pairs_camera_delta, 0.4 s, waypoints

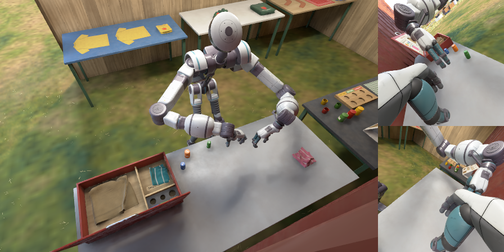R 317 118 1388, -4 62 78, 92 -29 27, 75, tips 21 10 153, 30 106 154, 5 106 154. L 503 116 1392, 0 70 72, 92 -28 26, 60, tips 21 -18 153, 30 -98 154, 6 -98 155. Base. Camera 1369, 0 -62 -78

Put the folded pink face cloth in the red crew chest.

R: position x=+0 y=+0 z=+0 rotation rx=-0.5 ry=+0.1 rz=+0.0 grip=-1 thumb thumb_x=+0 thumb_y=+0 thumb_z=+0 index index_x=+0 index_y=+0 index_z=-1 middle middle_x=+1 middle_y=+1 middle_z=+1 | L: position x=-1 y=+0 z=+0 grip=+1 thumb thumb_x=+0 thumb_y=+0 thumb_z=+0 index index_x=+0 index_y=+0 index_z=+0 middle middle_x=+0 middle_y=+0 middle_z=+0 | base forward=+6 left=+70 turn_left=+0.0
